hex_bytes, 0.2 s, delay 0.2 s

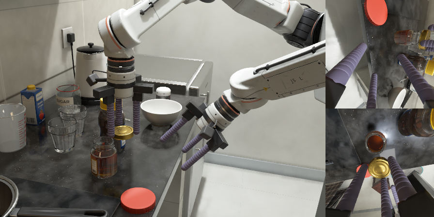R -90 367 766, 1 100 1, -33 0 94, 57. L 57 425 763, -65 75 5, -75 -66 5, 87. Camera 506, 1 37 93, 100 -4 0

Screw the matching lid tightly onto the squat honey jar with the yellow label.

8027FD8008008007FF9728038008008008017FF400
